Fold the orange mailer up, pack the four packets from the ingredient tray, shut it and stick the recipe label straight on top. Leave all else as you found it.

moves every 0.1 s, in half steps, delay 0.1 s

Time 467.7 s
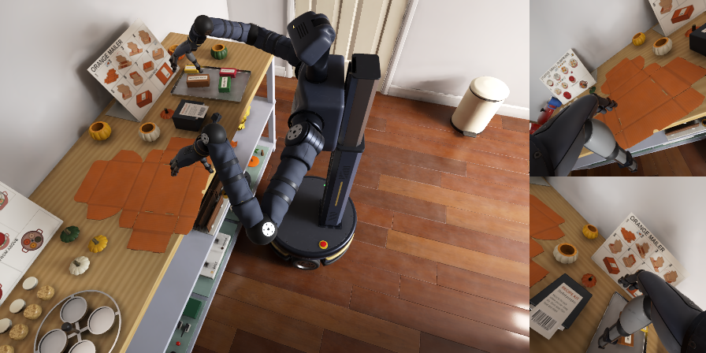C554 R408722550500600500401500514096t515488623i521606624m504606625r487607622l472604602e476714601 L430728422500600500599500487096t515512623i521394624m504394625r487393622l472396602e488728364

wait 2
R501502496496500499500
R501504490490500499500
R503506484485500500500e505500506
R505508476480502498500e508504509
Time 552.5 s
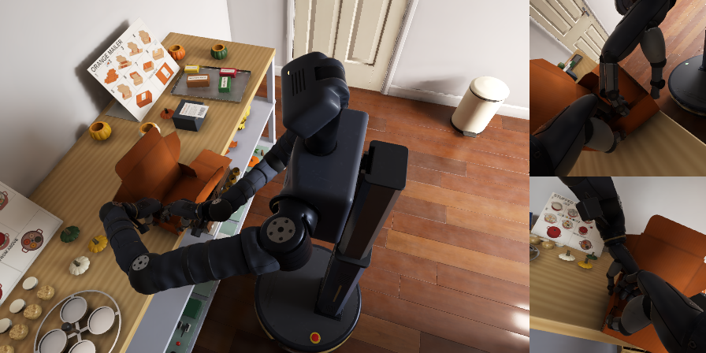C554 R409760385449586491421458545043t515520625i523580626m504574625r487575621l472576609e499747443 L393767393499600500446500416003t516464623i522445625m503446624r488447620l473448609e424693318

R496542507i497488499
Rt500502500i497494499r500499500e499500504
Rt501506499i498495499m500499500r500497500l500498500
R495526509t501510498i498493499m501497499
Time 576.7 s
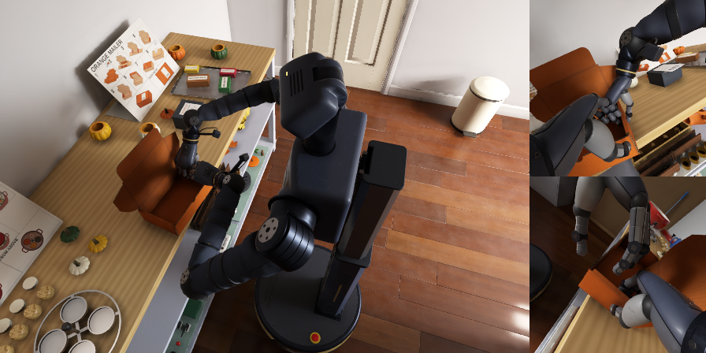C554 R419767445500600500466500406003t516539622i522558625m503557624r488556621l473555609e497709499 L436752434480588544583539460048t515485624i521422625m504422626r488421621l472420609e444732325

Ri497478490 L498516501t500493499i500504499m500503499
L496514501t500499500i500502500m500501500
Rt503527486r500498499 L490510505t500493499i500505499m500503499
L485508508t500502501i500499501m500500501
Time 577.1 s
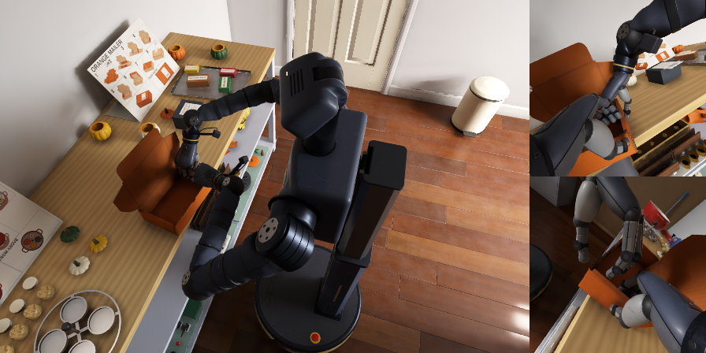C554 R419767445500600500466500406003t516539622i521558625m504557624r488556621l473555609e497709499 L436755434480588544583539460038t515479624i521426625m504426625r488425621l472423609e445733325

L488508507i500498500m500499500
L493510504
L495514503
L498516501e501498498
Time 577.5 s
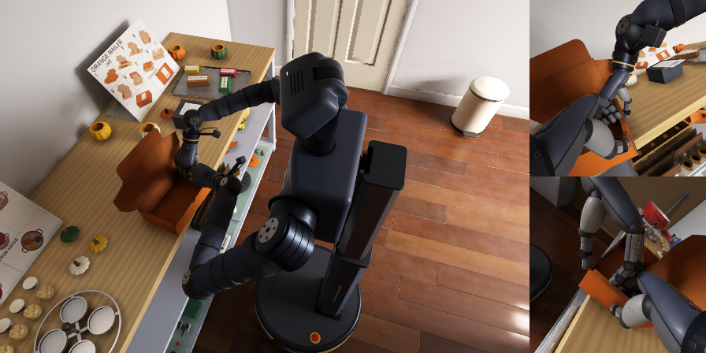C554 R419767445500600500466500406003t516539622i521558625m504557624r488556621l473555609e497709499 L433757435480588544583539460040t515481625i521426625m504426625r488425621l472423609e445733325

L500518500t499499500
L498518499i500501501
L498512501
L498506501i500502501
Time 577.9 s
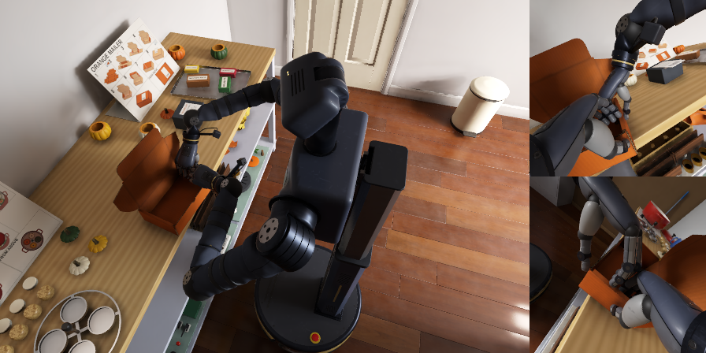C554 R420767445500600500466500406004t515539622i521558625m504557624r488556621l473555609e497709498 L433758435479587545582541460041t515481625i521424625m504425625r488425621l472423609e445733325

L498512501
L498522501i500502500
L498528501i500502500
L498532501
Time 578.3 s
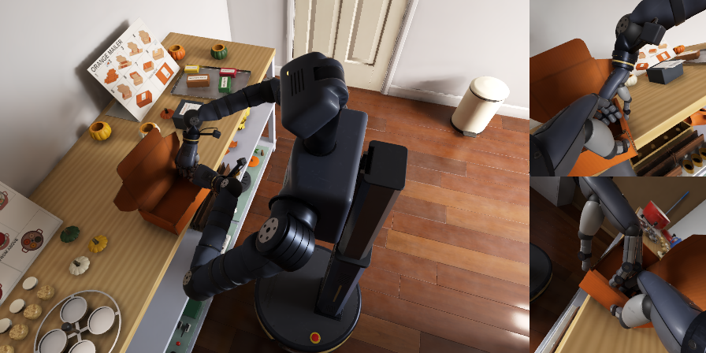C554 R420767445500600500466500406004t515539622i521558625m504557624r488556621l473555609e497709499 L433758436479586545582541460041t515481625i521425626m504425625r488425621l472423609e445733325

L496538501
Rt505527487r500499500 L496542501i499504500
L496544501
L493544502i499506500
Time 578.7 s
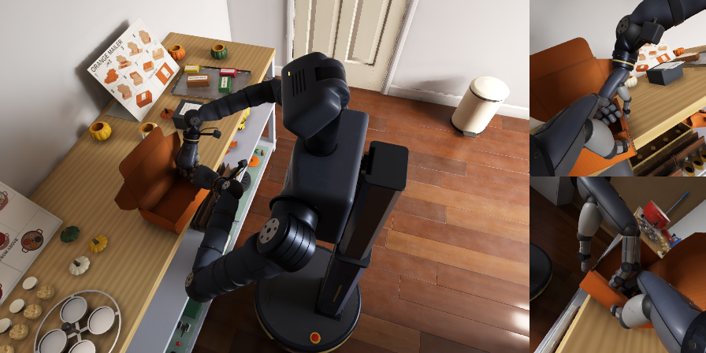C554 R420767445499600500466500406004t515539622i521558625m504557624r488556621l473555609e497709499 L434759436477585547581543461042t515481625i522423625m504425625r488425621l472423609e446734324

L491544502492500491500i498507500
Li498508501
Li498509501
hold
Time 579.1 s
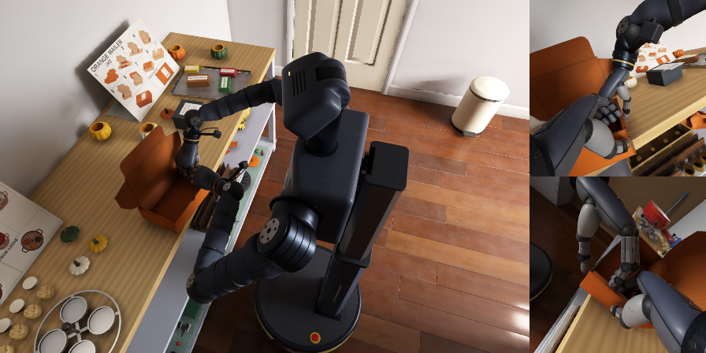C554 R420767446499600500466500406004t515539622i521558625m504557624r488556621l473555609e497709499 L434759436477584548581544461042t515481625i522422625m504425625r488425621l472423609e447734324

Li498510500
hold
Rt507530485i499476488m501492496r500497499 L491540502t500504499i498506499m500496500r500496500l500496500
Rt507532483i499475487 L493530502488502490500t500513500i497496500m500488500r500487500l500488500
Rt507534482i499473487m501489495l500499500 L493516502t500520500i497485500m500480500r500482501l501486499e486488506
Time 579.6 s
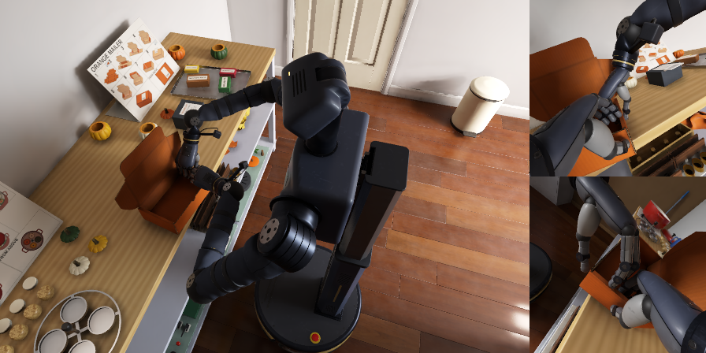C554 R420767445499600500466500406004t515539622i521558625m504557624r487556621l473555609e497709499 L434759436477585548581544461045t514483624i521422626m504423625r488423621l472420609e447734324

Ri498472486 L493500502t501523500i497477500m500476500r500476500l500481493e483484507
L495482503t501519498i499473496m500476499l500488495
R505500497 L505462497i501483496m499478498r500487499
R511500497 L512450487498502499500i502495499m499479497r500488498l499494497
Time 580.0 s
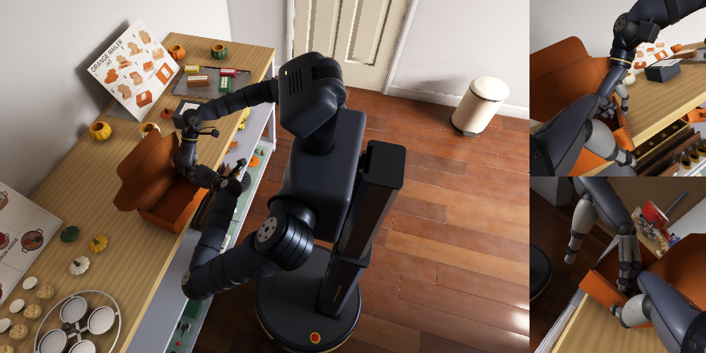C554 R418766446500600499465499406003t516539623i521558626m505557624r487556621l473554609e497709498 L434758435481588544582539459095t515509624i518395624m505403627r487403623l472400605e445733325

L504446457494510500500i502502501m498482496r501487497
R508504502l500498500 L492440429490516499500m498483495r500490497e462446432
R503502509501496502500 L485440416488516498500r500498500e460434419
R499500518501492502500 L483442418488516498500m500502500r500503501e471432416
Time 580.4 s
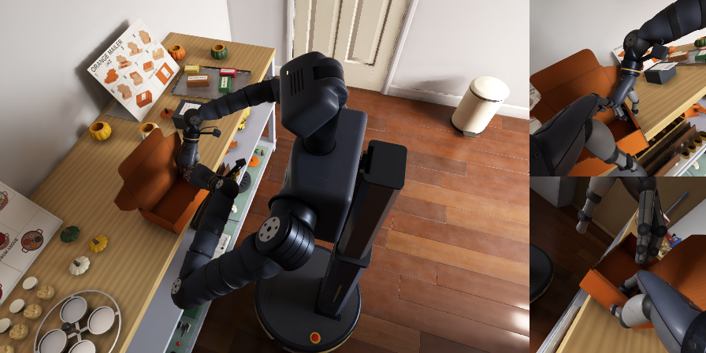C554 R420766446500600500466500406003t516539623i522558626m505557624r487555621l473553609e497709499 L435746424485590541579536450096t515512623i521394624m503383622r488388620l472396602e440726317

R499500525501488502500 L478442420489514501500m501510503r500504501e479428416
R500498529500488500500 L471442424489514501500m501510503r500503501
R498498535500486500500 L461444428489512501500m501506502
R495500538500484500500 L453444427489510503500
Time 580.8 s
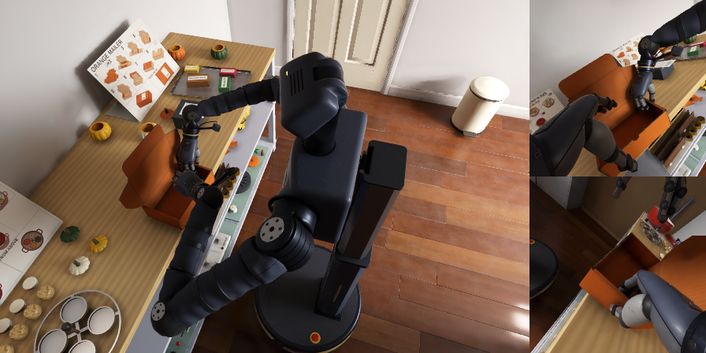C554 R420766452500600500474500403003t516539623i522558626m505557624r487555621l473553609e497708499 L430733407488593535573532439096t515512623i521394624m504392625r488393621l472396602e435711298

R496500541500482500500 L451446427489508503500m500501500
R497500543500482500500 L451446427491508502500
R497500543500482500500i498471485r500498500l501500500 L455448426493504502500
R496498541500482500500 L458450425493500502500e538442436
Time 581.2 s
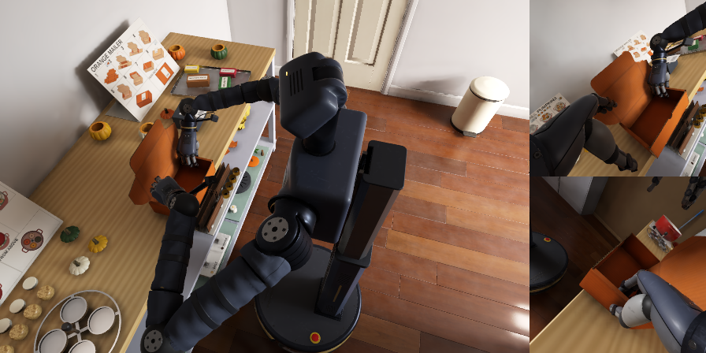C554 R419766461500600499488499401003t516539623i522558626m505557624r487555621l473553609e495708498 L419721390488595529568529433096t515512623i521394624m504393625r488393622l472396602e439695281

R497500539502482501500 L461454421493500502500e544442436
R497500539502482501500 L464456418493498504500
R497500537500482500500 L467456417493496504500
R496498534500482500500 L467456417495496503500
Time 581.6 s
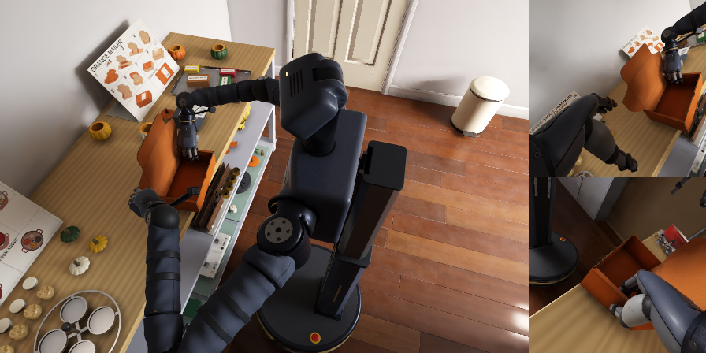C554 R418766469500600500500500400003t516539623i520558626m505556624r487554622l474553609e491706497 L412712374486596524568527432096t515512623i521394624m504393625r488393622l472396602e449683267

R497500532502484499500t505532483i499470484r500498499l499500500 L467460417495496503500
R495500530502486499500 L465462414495494503500
R496502526500488500500 L468462413495492503500
R497500522500488500500 L472466419497490503500
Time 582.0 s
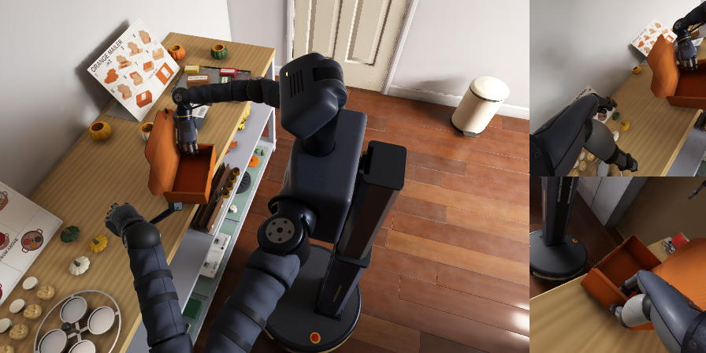C554 R417766477500600500514500401003t516539623i521558626m505556624r487554621l473553609e486705493 L403702353483597519570526434096t515512623i521394624m504393625r488393622l472396602e462677257

L484480449
hold
R499500502 L498500499
hold
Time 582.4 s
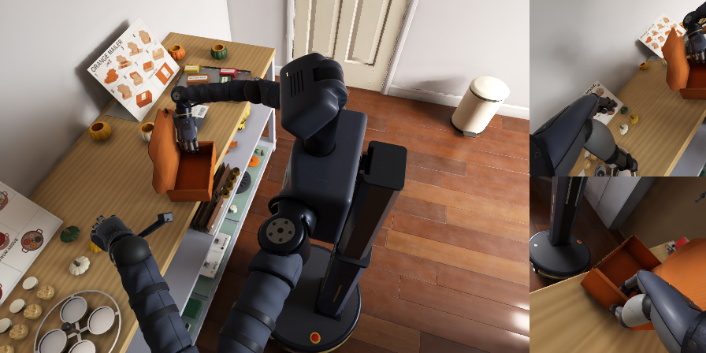C554 R417766479500600500518500402003t516539623i521558626m505556624r487554621l473553609e484704491 L400698343481596518572526436096t515512623i521394624m504393625r488393622l472396602e469675253

hold
hold
hold
hold
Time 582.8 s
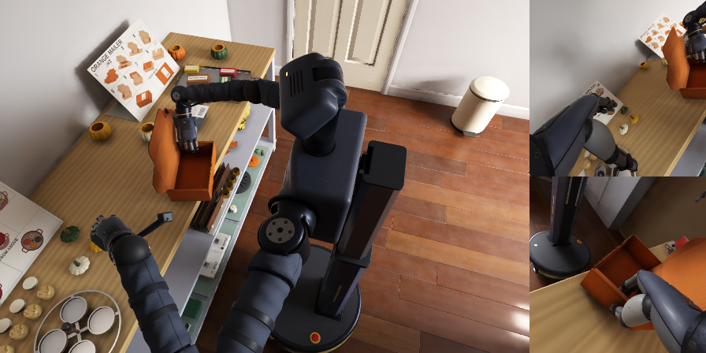C554 R417766479500600500518500402003t516539623i521558626m505556624r487554621l473553609e484704491 L400698344481597518572526436096t515512623i521394624m504393625r488393622l472396602e469675253

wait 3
R501500498 L502500499
B505500499
B518500499
B534500500
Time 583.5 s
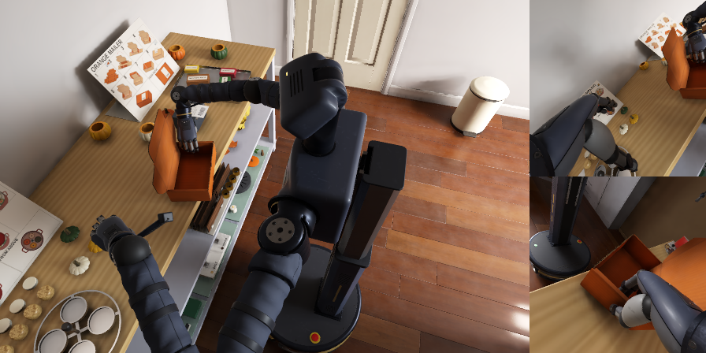C554 R416766479500600500518500402003t516539623i521558626m505556624r487554621l473553609e483704492 L400698344481596518572526436096t515512623i521394624m504393625r488393622l472396602e468675253

L486506504 B545500501
B547500500
Rt504532484r501498500 B541500500
B529500500
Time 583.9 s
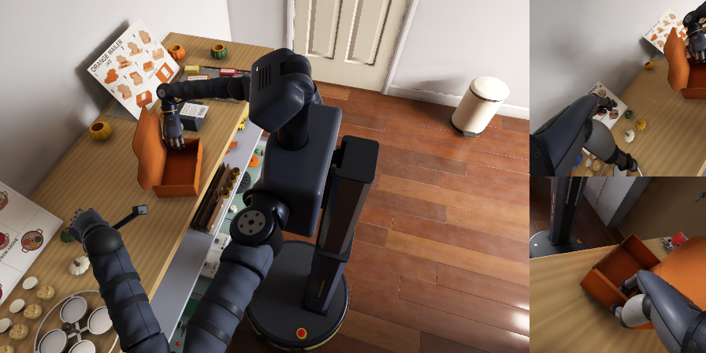C554 R399767485500600500518500402003t516539623i521558626m505556624r487554621l473553609e466704497 L381699350481597518572526436096t515512623i521394624m504393625r488393622l472396602e451675259

B513500501
hold
L509494497499498502500
L502498499
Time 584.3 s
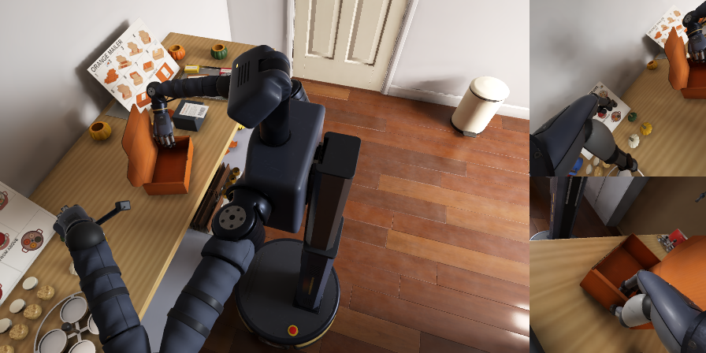C554 R392766487500600500518500402003t516539623i521558626m505556624r488554622l473553609e459704499 L375699352481597518572526436096t515512623i521394624m504393625r488393622l472396602e444675261

hold
hold
hold
hold
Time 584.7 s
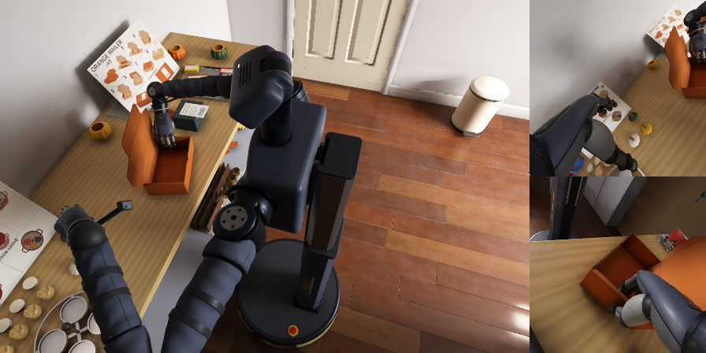C554 R392767487500600500518500402003t516539623i521558626m505556624r488554622l473553609e459704499 L375699352481597517573526437096t515512623i521394624m504393625r488393622l472396602e444675261

hold
R500500500
hold
hold
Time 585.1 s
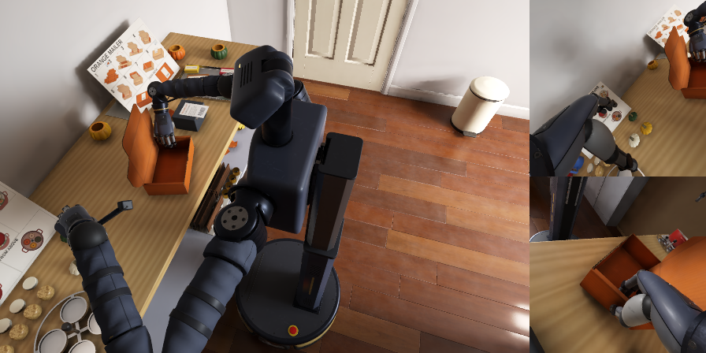C554 R392766487500600500518500402003t516539623i521558626m505556624r488554622l473553609e459704499 L375698351480597517573526437096t515512623i521394624m504393625r488393622l472396602e444675261

hold
hold
hold
hold
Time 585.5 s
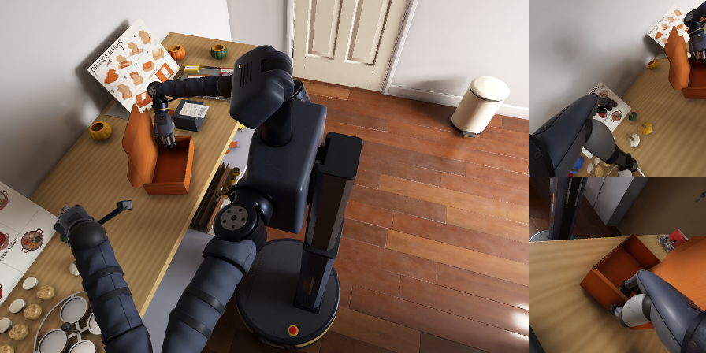C554 R392766487500600500518500402003t516539623i521558626m505556624r488554622l473553609e459704499 L375698351481597517573526437096t515512623i521394624m504393625r488393622l472396602e444675261

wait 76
Rt505531484m500491495r500497499
hold
hold
hold
hold
Rt504527487i499475487m500492496 L500498500
Rt502512496i500489496m500497499r500499500 L500496500
Rt500499500i500501500m500501500r500501500 L500494500
R500496500t500498500i500502500m500502500r500502500l500502500 L500494500
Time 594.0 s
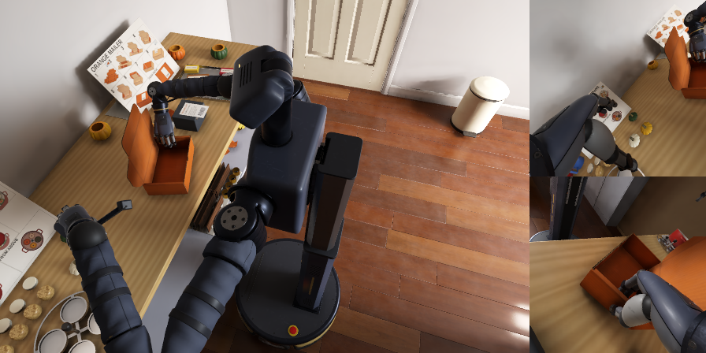C554 R392766487500600500518500402005t516538623i521559626m504557625r487554622l473553609e459704499 L375698351481597517573526437096t515512623i521394624m504393625r488393622l472396602e444675261

R500480500t500497500i499503500m500503500r500503500l500504500 L502494501
R500458500t500497500i500503500m500504500r500504500l500505500
R502428501t500489500i500509499m500510500r500514500l499514500 L501496498
R503408503t499482500i500516499m500515500r501516499l498520500 L501494498
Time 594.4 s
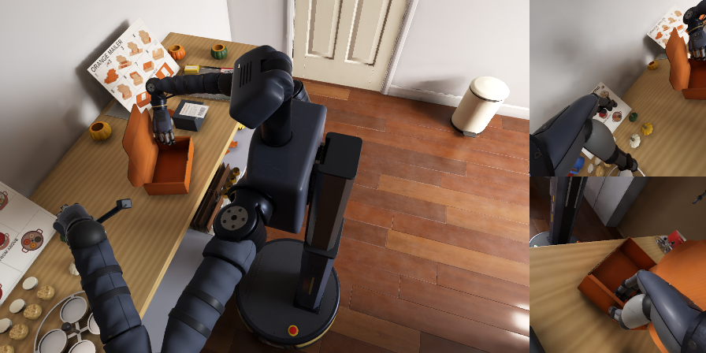C554 R392760487500600500518500402013t516534623i521563626m504561625r487559622l473558609e460702501 L375697352481597517573526437096t515512623i521394624m504393625r488393622l472396602e444675261

R513424512500502500500t499476501i500522500m500520501r501520500l500525500 L502494501
R525450528499506502500t500478501i500520500m500521500r500522500l498523499 L502496501
R544468555500514506500m500515500r500515500l501513499e566484551 L499496502
R564476578502518509500t500493500r500509499l502504499 L499494502
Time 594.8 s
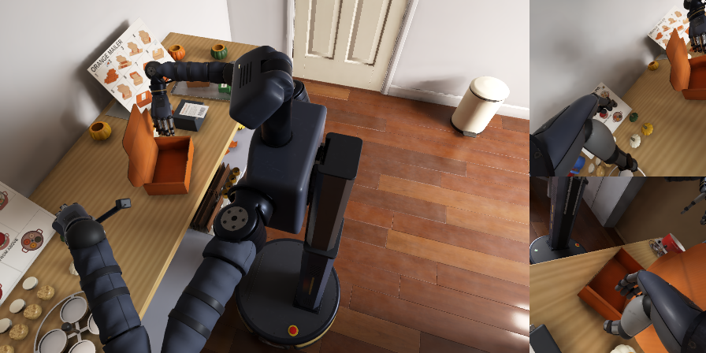C554 R396745492498600500514500401064t515507625i521587626m504586625r488585622l470588609e465697507 L375696351481597517573526437096t515512623i521394624m504393625r488393622l472396602e444675261

R581482593501520511500l502501500 L504494501
R584488596499522510500 L504494501
R577494590499522510500l500502500 L500496500
R568498579502518509500 L499496498
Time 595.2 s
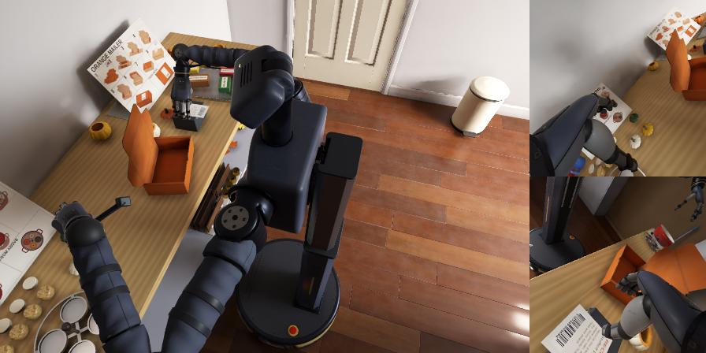C554 R413741512490600502498502400072t515503625i521590625m504590625r488591621l472591609e487694520 L376695352480597517573526437096t515512623i521394624m504393625r488393622l472396602e443675261

R565502576502518509500 L499496498
R565502576500518508500e573478514 L500496500
R566504578500518508500e568472510 L502494501
R566508578502518509500e563476506 L500494500
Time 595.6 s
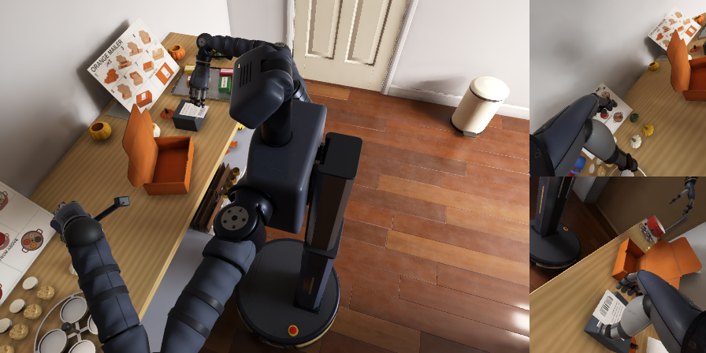C554 R427741530484599504484501401072t515503625i521590625m504590625r488591621l473590609e505691524 L375694351481597517573526437096t515512623i521394624m504393625r488393622l472396602e443674261

R565512576502516507500 L500494500
R565512576502516507500
R564518578502518509500 L500496500
R560520572500518508500 L500496500
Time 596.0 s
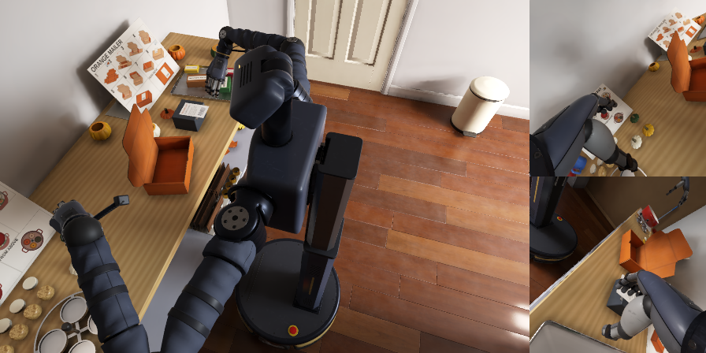C554 R441744547478597508470501404072t515503625i521590625m504590625r488591621l473590609e518686525 L375693351481597517573526437096t515512623i521394624m504393625r488393622l472396602e443674261

R537512543501510504500
R512504514
hold
hold
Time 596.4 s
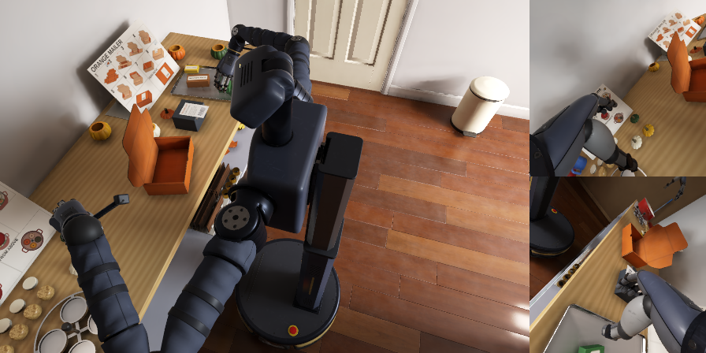C554 R448746556476597509464500407072t515503625i521590625m504590625r488591621l473590609e522685525 L375692352480597517573526437096t515512623i521394624m504393625r488393622l472396602e443674262

hold
hold
L502498501
hold
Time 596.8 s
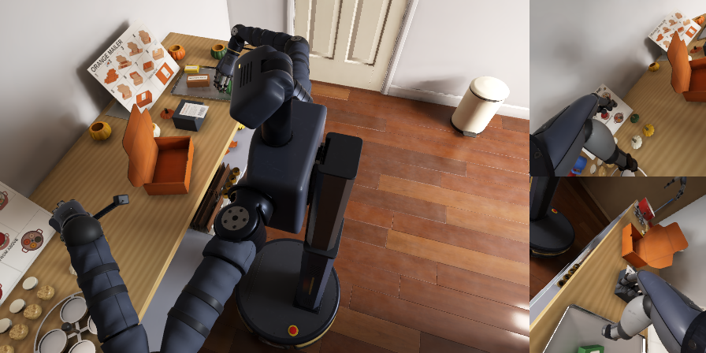C554 R448746555476597510464500407072t515503625i521590625m504590625r488591621l473590609e522685525 L375692351480597517573526437096t515512623i521394624m504393625r488393622l472396602e443674262

hold
hold
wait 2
B500500495
B499500488
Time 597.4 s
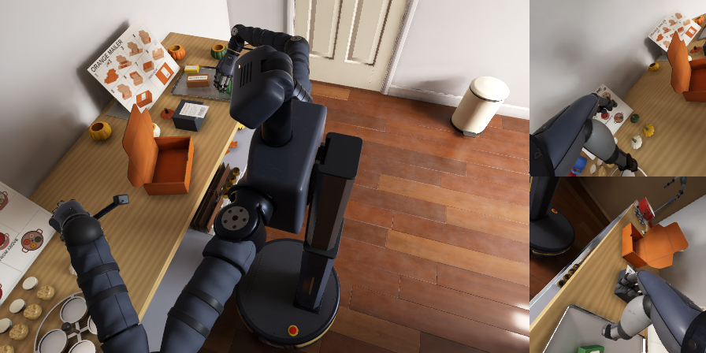C554 R448746555476597510464500407072t515503625i521590625m504590625r488591621l473590609e522685525 L375692351481597517573526437096t515512623i521394624m504393625r488393622l472396602e443674262

B498500479
R504500501 L501498502 B497500471
B496500464
B495500457
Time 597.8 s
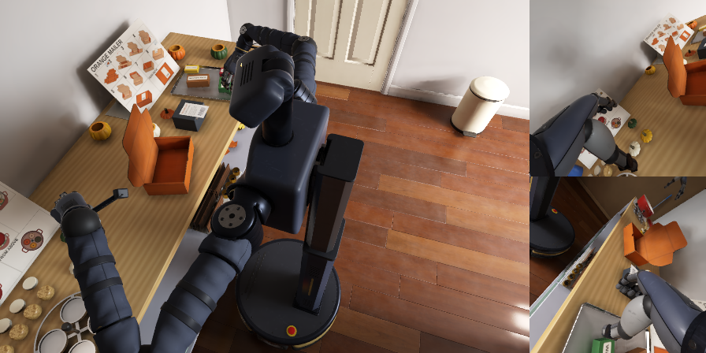C554 R459746559477597511459500409072t515503625i521590625m504590625r488591621l473590609e531685524 L374692359482597519569526432096t515512623i521394624m504393625r488393622l472396602e436674266

L502500501 B494500450
R502500501 B494500444
L502500501 B494500438
R502500501 B493500433
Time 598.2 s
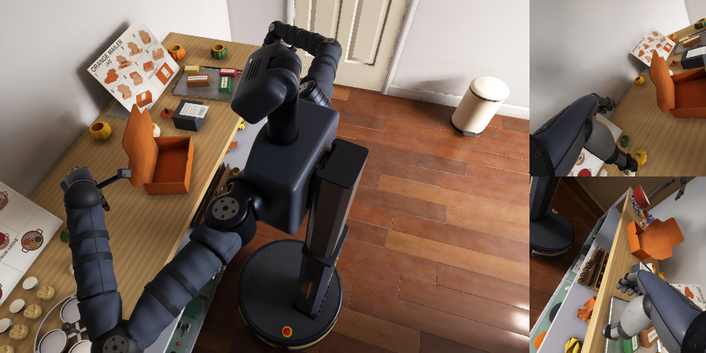C554 R488746564478597514446500416072t515503625i521590625m504590625r488591621l473590609e554685518 L375692379485597521558526423096t515512623i521394624m504393625r488393622l472396602e421674278

R502500501500502500500 L501500502 B492500429
B492501426
B492501423
B491501421
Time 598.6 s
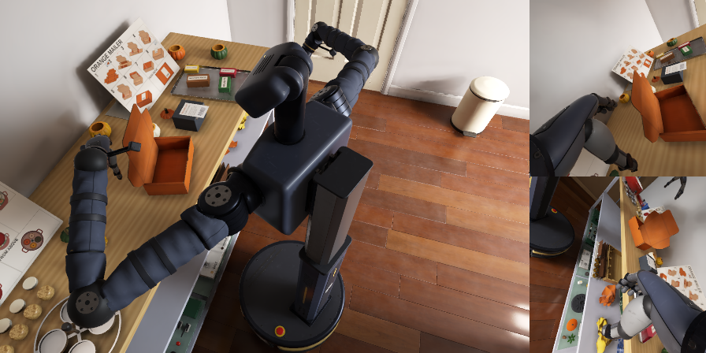C554 R531746564482597519428500430072t515503625i521590625m504590625r488591621l473590609e585685505 L380692409490597524540526412096t515512623i521394624m504393625r488393622l472396602e403674299

B491501420
R501500498 B492501419
B492501420
B491501421
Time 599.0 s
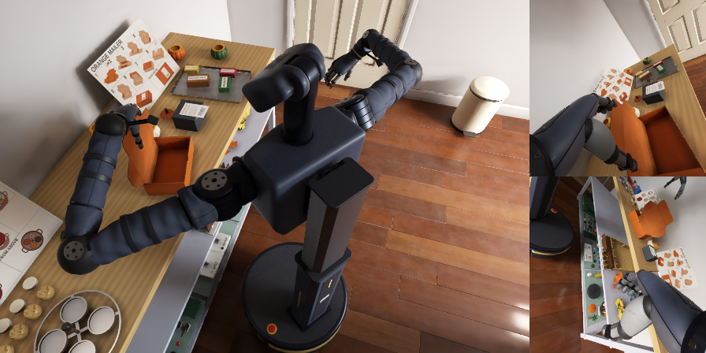C554 R578746552487597523413500450072t515503625i521590625m504590625r488591621l473590609e616685481 L394692439496597526517526405096t515512623i521394624m504393625r488393622l472396602e389674327

B491501423
B492501426
B493501430
B493501434
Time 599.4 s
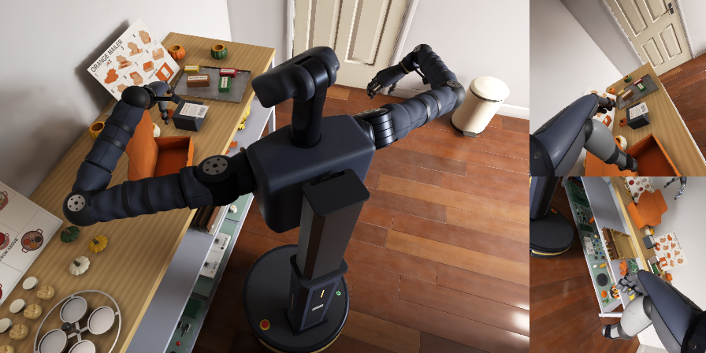C554 R620746529493597525404500472072t515503625i521590625m504590625r488591621l473590609e640685452 L414692464502597526494526404096t515512623i521394624m504393625r488393622l472396602e382674356

R498498501 B493501439
L498500499 B494500445
R498498499 B495500452
R498500501 B496500458
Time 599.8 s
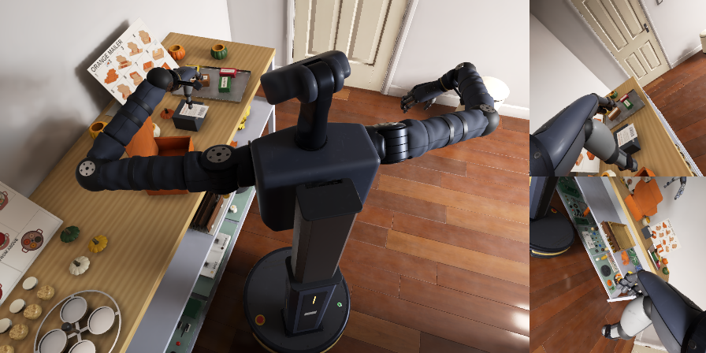C554 R648746505498597526400500491072t515503625i521590625m504590625r488591621l473590609e653685425 L433692480507597525475526407096t515512623i521394624m504393625r488393622l472396602e382674381

B497500464
L498500499 B497500472
L498500499 B498500480
R498498499 B499500488
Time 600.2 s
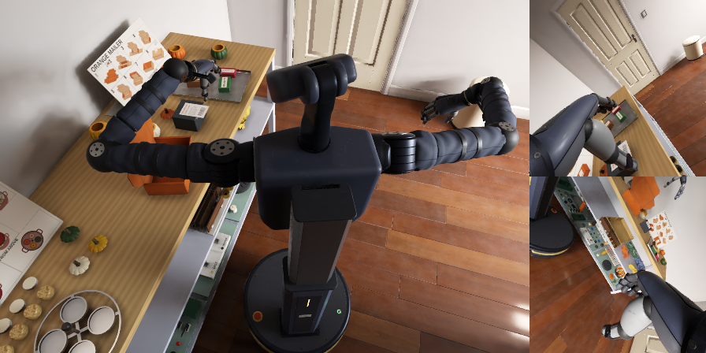C554 R662746489501597526400500503072t515503625i521590625m504590625r488591621l473590609e659685408 L446692488510597524465526410096t515512623i521394624m504393625r488393622l472396602e384674395

R497500503500498500500 L496500499
R497500503 B506500498
R498500501500500500500 B516500495
B526500491
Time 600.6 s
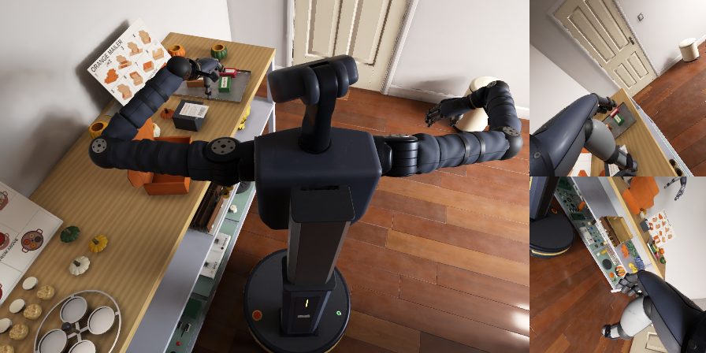C554 R664746486501596526400500504072t515503625i521590625m504590625r488591621l473590609e659685406 L448692489510596524463526411096t515512623i521394624m504393625r488393622l472396602e384674398

B536500487
B545500484
B552499481
B557499479
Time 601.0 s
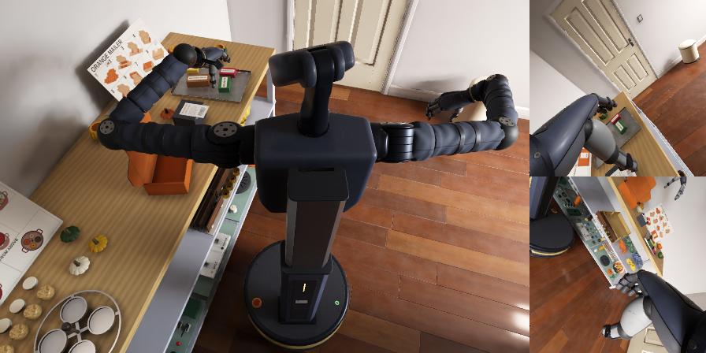C554 R668746497502596526400500508072t515503625i521590625m504590625r488591621l473590609e660685417 L452692507511596524460526412096t515512623i521394624m504393625r488393622l472396602e385674418

R502500499 L501500502 B562499479
B565499479
B565499477
B564499478
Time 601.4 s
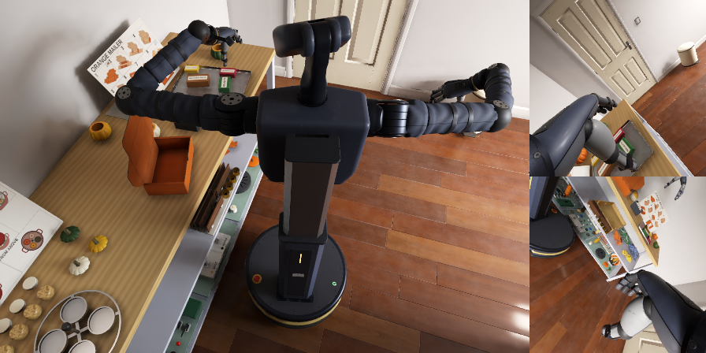C554 R677746514504596526401500514072t515503625i521590625m504590625r488591621l473590609e663685435 L462692539513597523454526415096t515512623i521394624m504393625r488393622l472396602e389674454

B562499479
B558499480
B552499482
R500498500 B545499485
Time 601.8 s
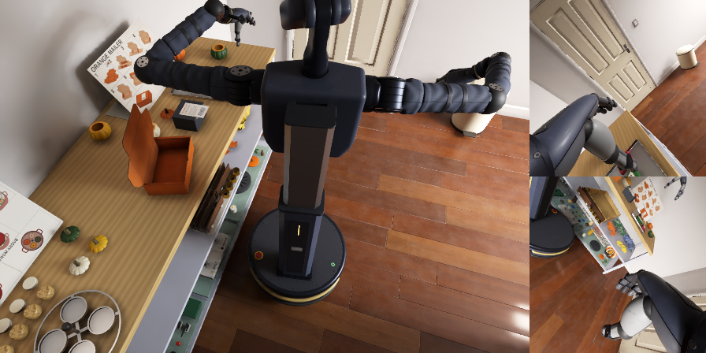C554 R686746531506597525402500521072t515503625i521590625m504590625r488591621l473590609e668685453 L473692571514597522449526418096t515512623i521394624m504393625r488393622l472396602e395674490

B536499488
R499498496 B527499492
B517500496
hold
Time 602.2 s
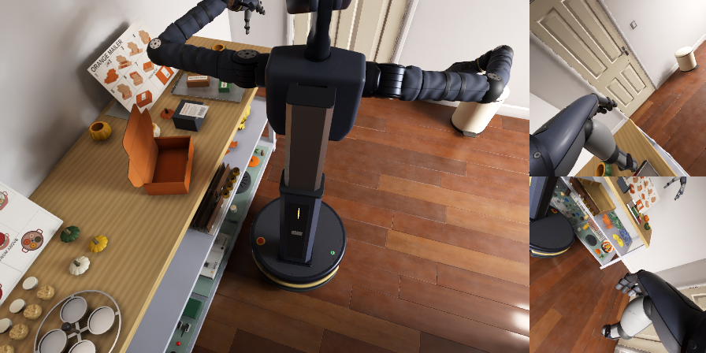C554 R693747542507597525403500525072t515503625i521590625m504590625r488591621l473590609e671685464 L482692590515597521445526420096t515512623i521394624m504393625r488393622l472396602e400674512

B501500503
B499500509
L499500498 B499500515
B500500521
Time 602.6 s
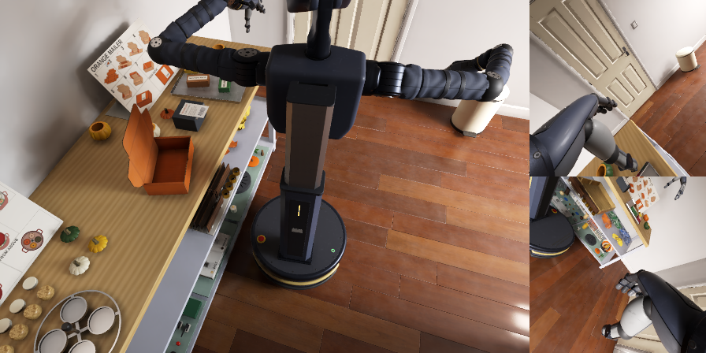C554 R692746544506596525403500524072t515503625i521590625m504590625r488591621l473590609e671685466 L481692590515597522446526420096t515512623i521394624m504393625r488393622l472396602e400674513

R499500504 B500500526
R497500503 B500500531
B500500536
L497498497 B500500541
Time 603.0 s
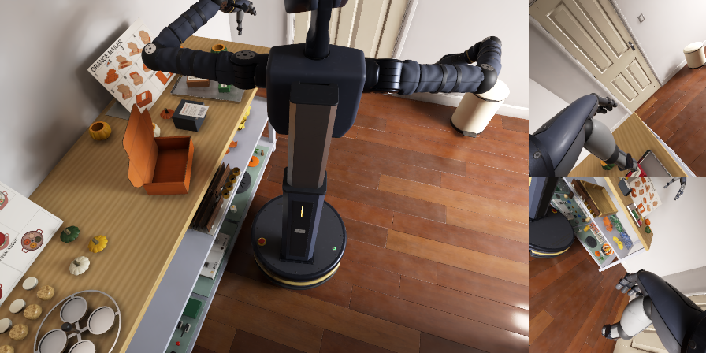C554 R685746557504597526401500516072t515503625i521590625m504590625r488591621l473590609e670685477 L471692586513597522452526416096t515512623i521394624m504393625r488393622l472396602e396674503

B500500545
R499500502 B500500550
B500500555
B500500559
